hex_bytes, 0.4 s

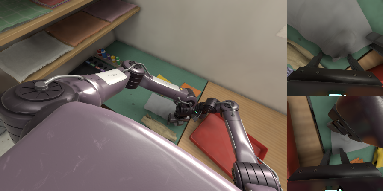R 301 743 301, -25 95 20, -74 -32 59, 30. L 207 749 233, 1 100 -1, 100 -1 9, 84. Base. Head 35 59. Camera 762, 0 86 51, 100 0 0

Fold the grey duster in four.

7FD80080880D7FB7FEC658018068087EB7FE7F548F800800800800800
